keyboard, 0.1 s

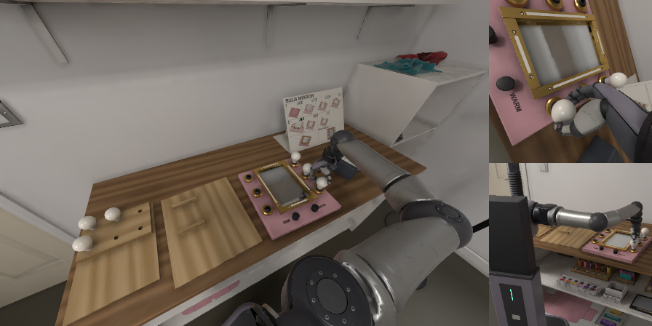R 319 513 442, 37 88 -30, -59 47 65, 39, tips 11 13 105, 20 65 105, 5 64 106, -8 34 49. Base. Head -40 43. Camera 600, 0 68 73, 100 0 0

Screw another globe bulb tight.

> d1 f1 e12 x15
